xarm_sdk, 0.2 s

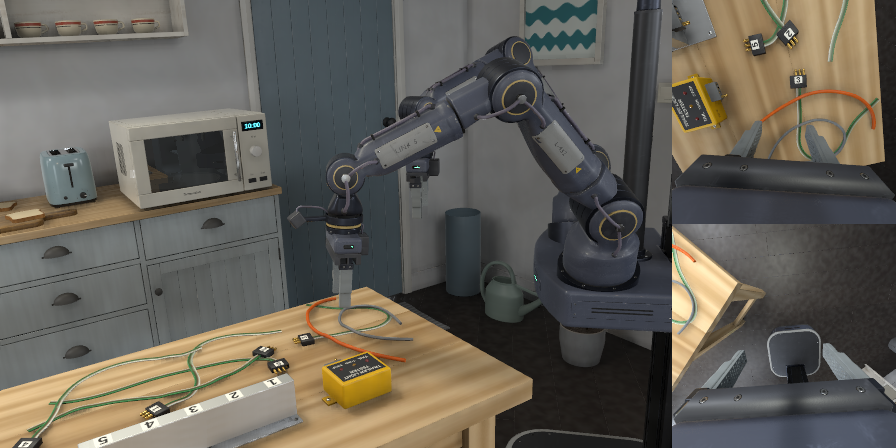R 442 61 166, 0 0 -100, 0 -100 0, 110. L 540 438 100, 8 5 -100, 42 -91 -1, 62. Camera 255 1403 522, 27 -92 -28, -96 -27 -7
right.set_servo_cartesian([442.0, 61.0, 166.3, 179.9, 0.1, 0.0])
right.set_gripper_position(850)
left.set_servo_cartesian([540.2, 438.2, 99.9, -179.2, -5.5, 24.6])
left.set_gripper_position(477)

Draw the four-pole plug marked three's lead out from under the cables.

right.set_servo_cartesian([441.8, 60.9, 166.3, 179.9, 0.1, 0.0])
left.set_servo_cartesian([583.6, 437.4, 86.6, -180.0, -7.0, 30.2])
left.set_gripper_position(431)
